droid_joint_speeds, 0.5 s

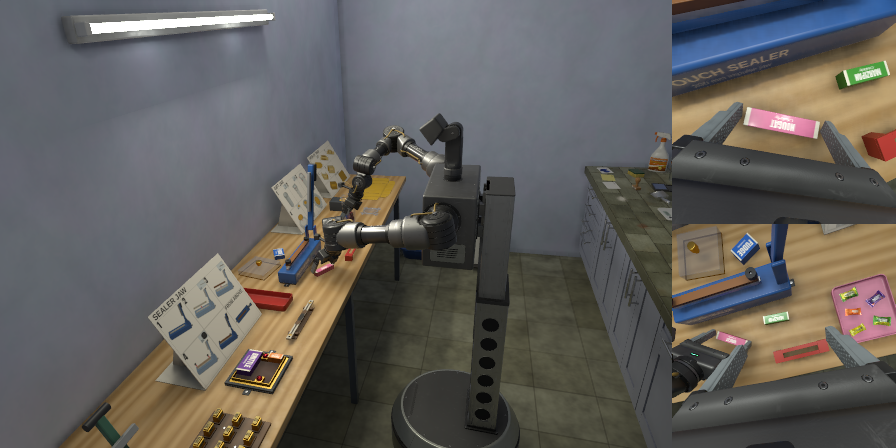R joints 112 41 -115 120 -67 -20 -11, 560 -280 202, 48 -2 -88, -4 -100 0, 110. L joints 78 -6 -102 67 -51 -26 -55, 614 -108 32, 44 -26 -86, -51 -86 0, 109. Torso joints 761. Base. Camera -58 1616 1076, 30 -86 -41, -95 -30 -6

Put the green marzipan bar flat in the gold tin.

[0.00, 0.00, 0.00, 0.00, 0.00, 0.00, 0.00, 0.00, 0.03, 0.01, 0.02, 0.04, -0.04, -0.01, 0.03, 0.17, 0.000, 0.000, 0.000, 0.000]
